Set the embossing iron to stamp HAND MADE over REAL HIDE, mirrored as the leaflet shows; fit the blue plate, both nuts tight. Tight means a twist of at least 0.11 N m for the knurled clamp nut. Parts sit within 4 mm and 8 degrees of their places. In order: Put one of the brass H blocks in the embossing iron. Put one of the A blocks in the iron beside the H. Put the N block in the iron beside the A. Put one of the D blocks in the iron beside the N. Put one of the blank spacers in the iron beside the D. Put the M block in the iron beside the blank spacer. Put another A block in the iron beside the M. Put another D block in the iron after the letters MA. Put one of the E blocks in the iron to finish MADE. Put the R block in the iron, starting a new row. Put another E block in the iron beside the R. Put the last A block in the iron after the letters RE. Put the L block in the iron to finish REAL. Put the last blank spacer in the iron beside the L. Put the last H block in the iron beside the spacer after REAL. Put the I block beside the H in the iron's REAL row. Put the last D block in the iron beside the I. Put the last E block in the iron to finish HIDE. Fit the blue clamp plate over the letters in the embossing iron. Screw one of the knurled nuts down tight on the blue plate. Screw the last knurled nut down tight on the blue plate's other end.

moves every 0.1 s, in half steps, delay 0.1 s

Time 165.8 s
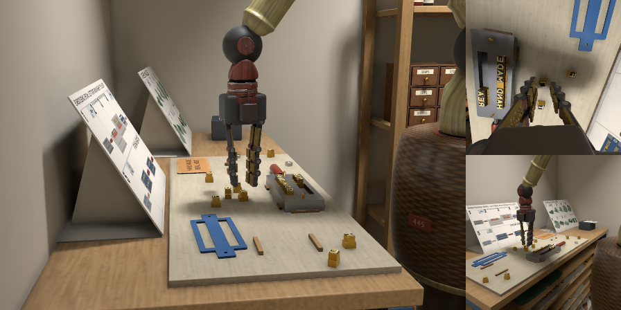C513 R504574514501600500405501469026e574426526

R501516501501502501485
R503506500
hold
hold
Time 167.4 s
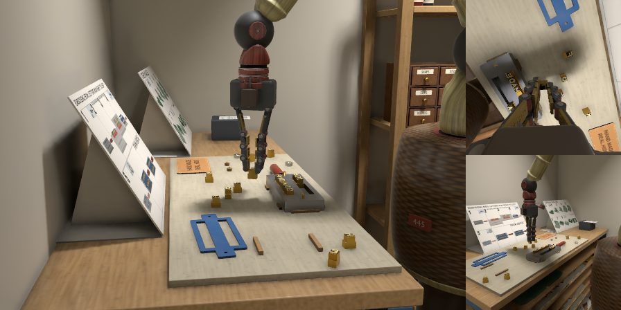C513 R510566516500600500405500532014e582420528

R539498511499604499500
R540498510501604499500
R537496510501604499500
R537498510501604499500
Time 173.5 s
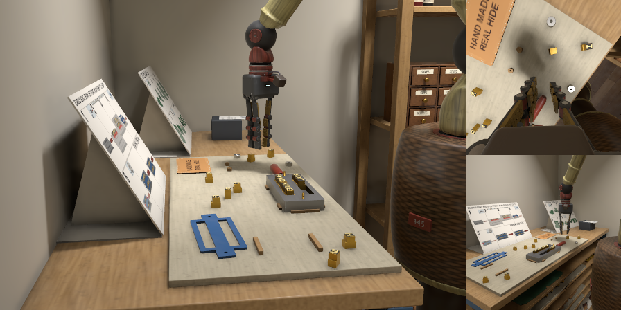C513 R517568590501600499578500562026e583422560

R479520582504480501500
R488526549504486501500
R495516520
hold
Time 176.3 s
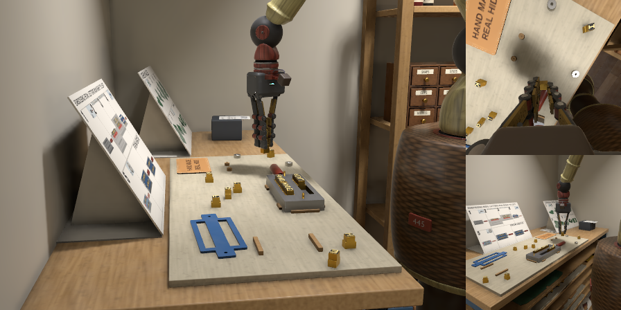C513 R521566574500600501585499553014e587419555

R536496381497528500500
R536496381497528500500
R535498380497528500500
R535498380496528499500
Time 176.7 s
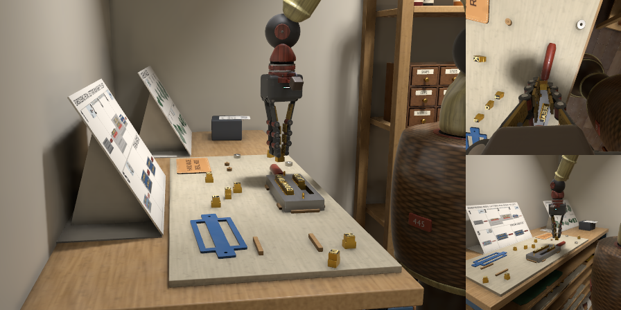C513 R529566550500600501594500535014e593415543

R535500380496528499500
R533502384497526500500
R527508411497520500500
R517510443497514500500
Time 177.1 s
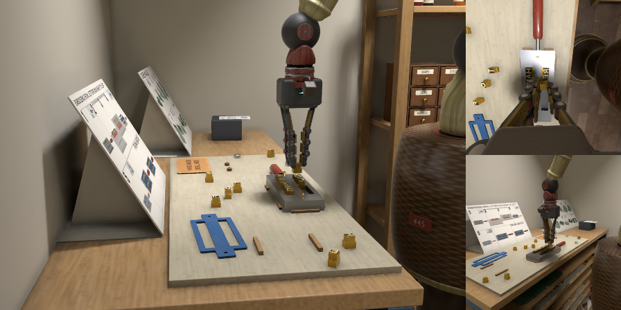C513 R536566526500600501599500516014e598413533

R509508476
R503502494
hold
hold
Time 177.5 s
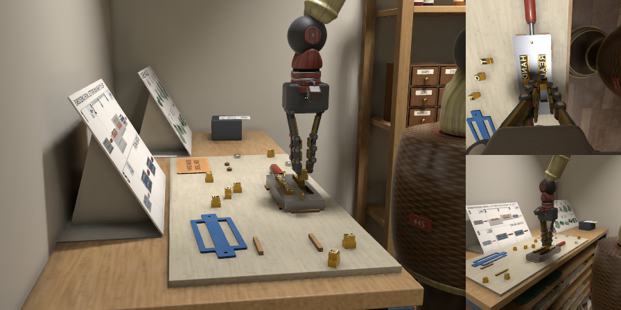C513 R538568521500600500599500512014e598414530

hold
R500500500499500499500
R500504500
R501508501
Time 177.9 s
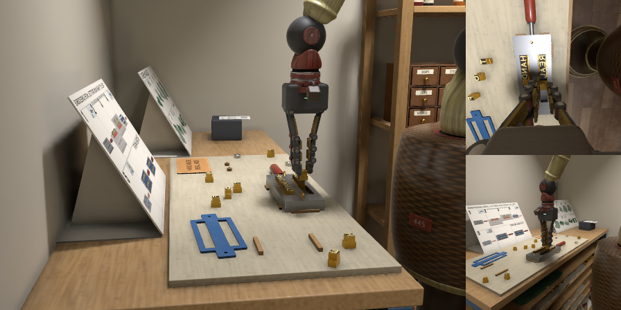C513 R538569521501600500599499512014e597414530

R500508503
R502506504
R502506504
R503506503
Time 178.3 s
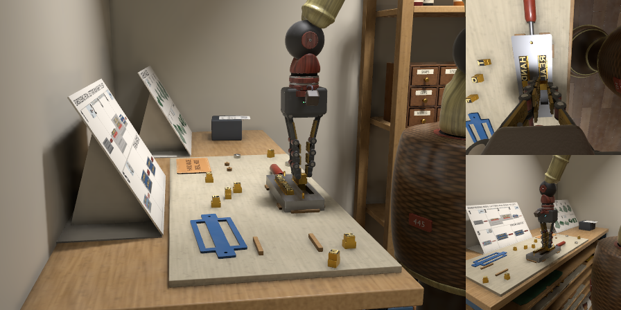C513 R537571521501600499599499512014e595415530

R501508501
R501508501
R502508504
R502506504
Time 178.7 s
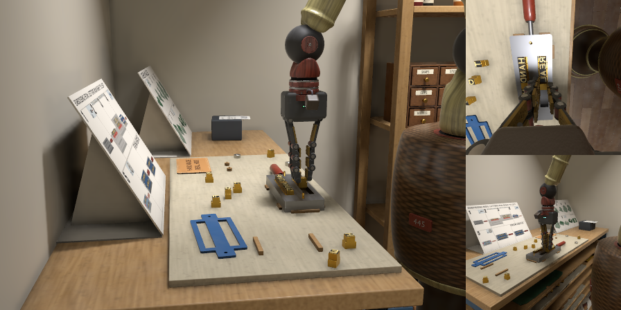C513 R537573521501600499599499512014e594416530

R501506501
hold
hold
R501498501
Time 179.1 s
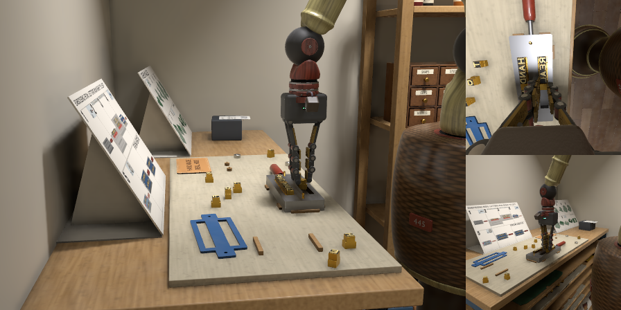C513 R537574522501600499599499512014e593417530

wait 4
R501496501
hold
hold
hold
R501498501500500500514
R501498501500500500512
hold
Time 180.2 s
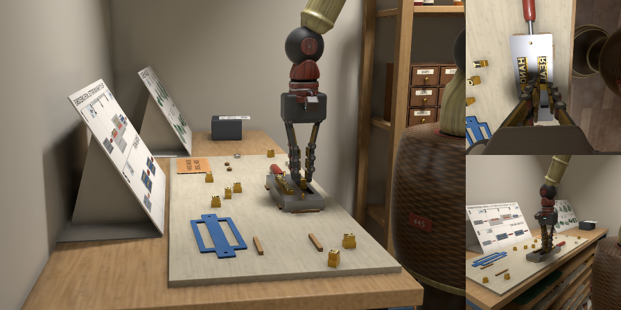C513 R537574522501600499599499512014e593417530

hold
hold
hold
hold
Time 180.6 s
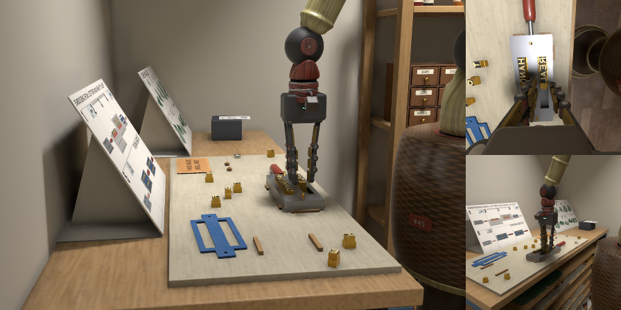C513 R537574522501600499599499512026e593417530

hold
R504490493
R506476476
R508468450501498501500
R512472416
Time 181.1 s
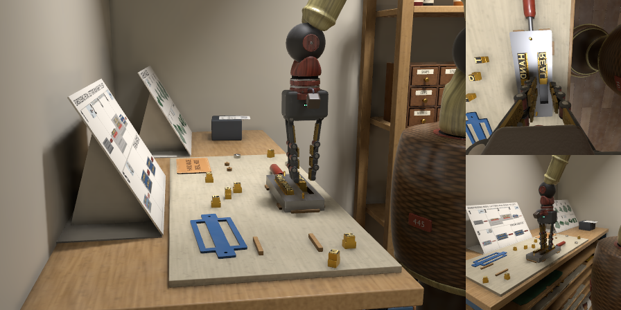C513 R538571518501600500599499512026e595416530

R515482389500498500500
R516488379
R516494379497498500500
R516496382
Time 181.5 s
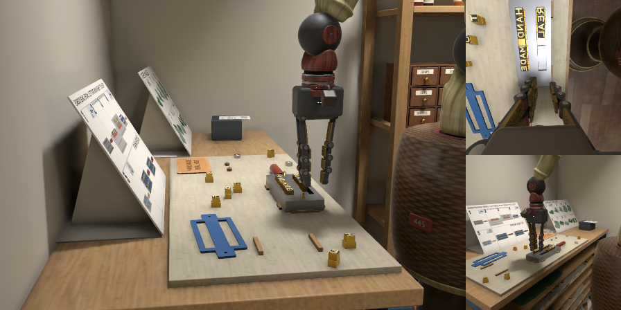C513 R541568496500600501599500513026e598414521

R518498383499498499500
R516496382
R515498380496498499500
R515502380496498499500
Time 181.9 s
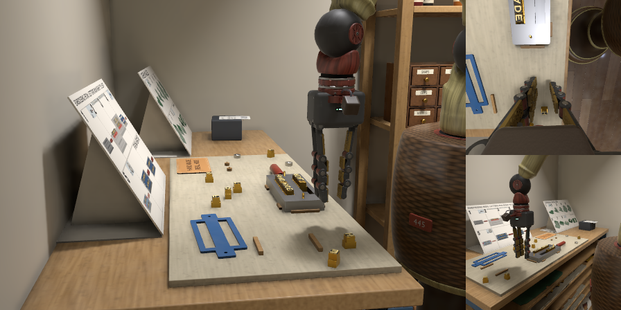C513 R545568471500600502599500515026e598416509

R514510396
R512522424497498500500
R507524457
R502514483
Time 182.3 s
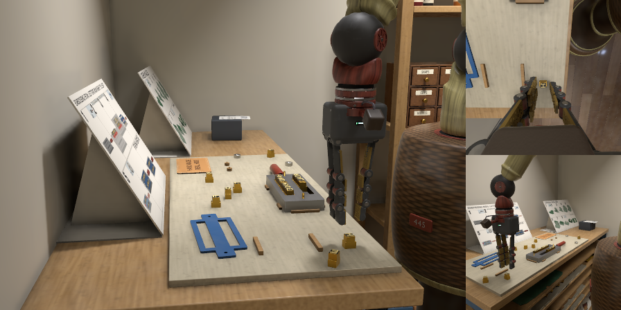C513 R548571451500600502599500516026e597421498

hold
hold
R502498504
hold
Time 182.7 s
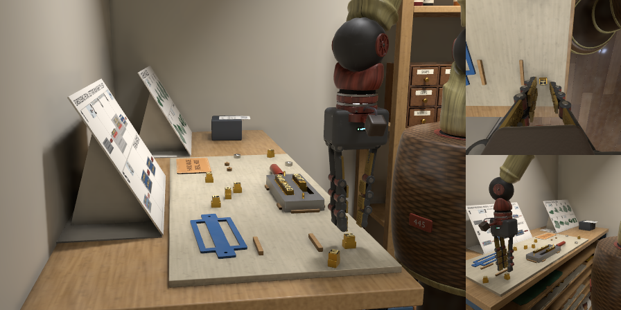C513 R548572450500600501599500516026e596422496

hold
R499498504
hold
hold
hold
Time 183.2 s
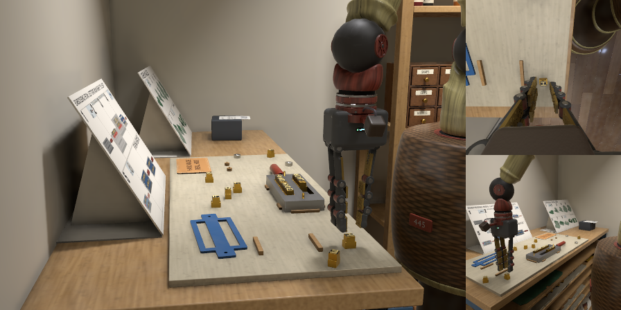C513 R548573450500600500599500516026e596422496

R500510503499500499500
R500524503
R499526504
R500516503500498500485
R502506504
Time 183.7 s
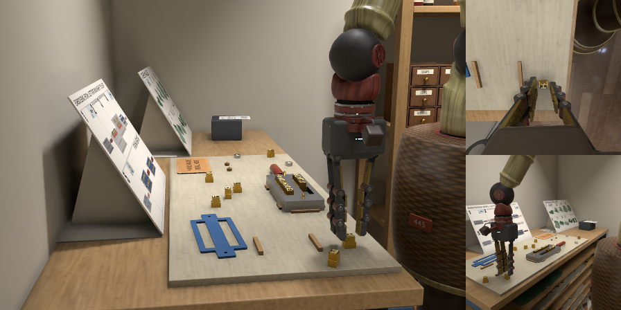C513 R547577450501600500599499516026e594425494

hold
hold
hold
hold
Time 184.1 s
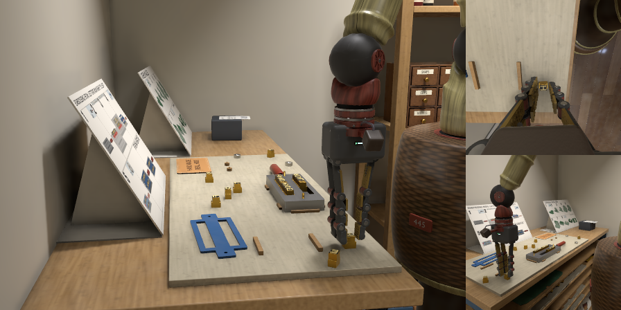C513 R548578450501600500599499517020e593425494

R501496501500500500495
hold
R500494503
R500478503
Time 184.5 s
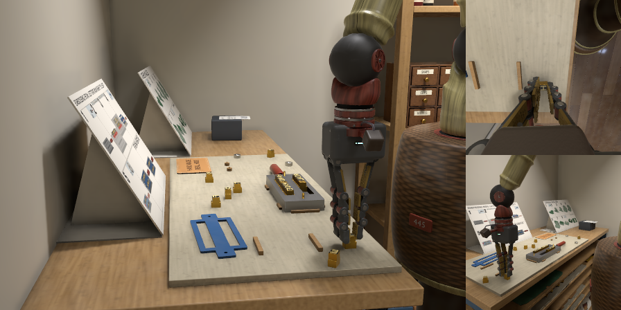C513 R548578450501600500599499517014e594425494

R500458506
R498444520
R496444543500502500500
R492458574
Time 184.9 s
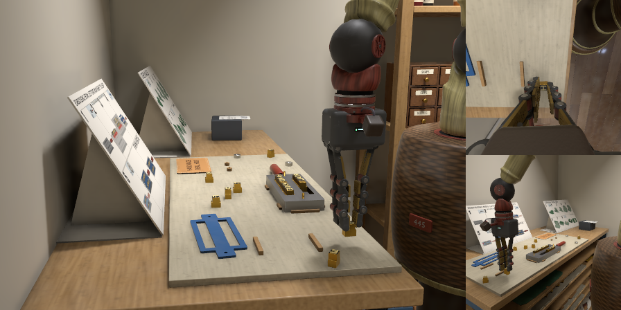C513 R547571452501600500598499517014e597421498

R489474601500502500500
R488488614501502499500
R489496615503504500500
R488500614
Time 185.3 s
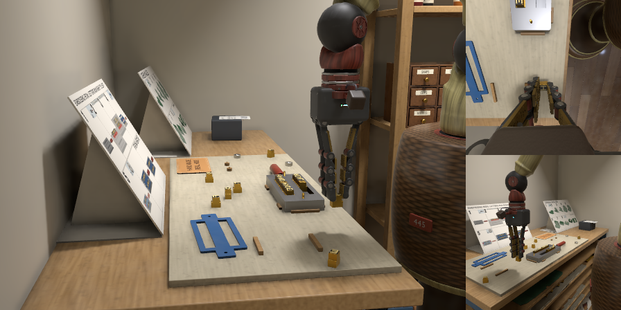C513 R545565470501600499599499516014e599416509

R486498612
R488498614503502500500
R489498615
R486500615501502501500
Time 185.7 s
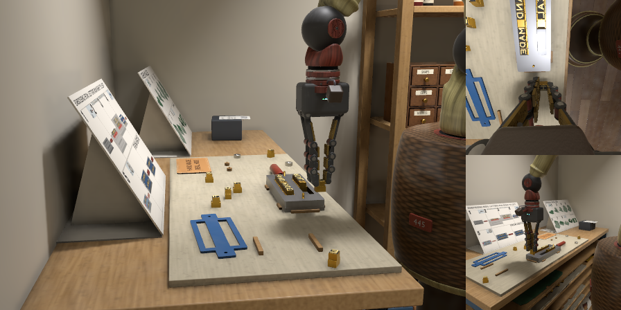C513 R541566493501600499599499514014e600414520

R488504611501502501500
R492510585503502500500
R495512555
R497508524
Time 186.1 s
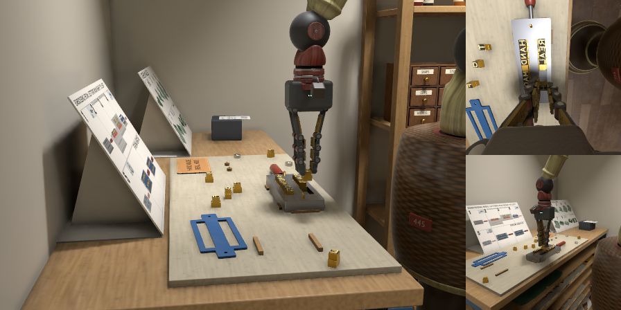C513 R538567515501600498599499512014e599413529

hold
R503498500501500501500
hold
hold
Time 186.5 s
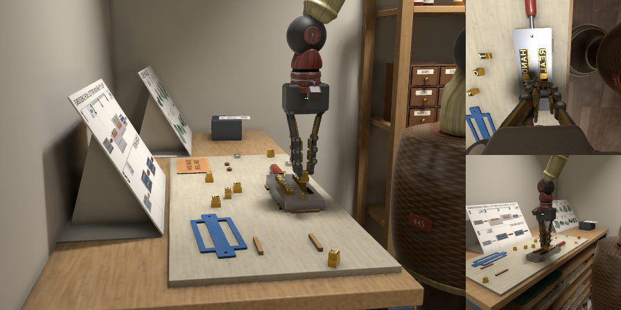C513 R538568518501600500599499512014e597414529

R501502501
R500506500501502501500
R503508500
R503506500
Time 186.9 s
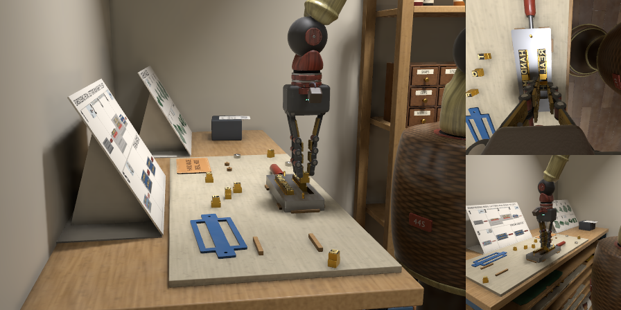C513 R538569518501600500599499512014e597414529

R503506503
R502506504
R502506504
R502506504
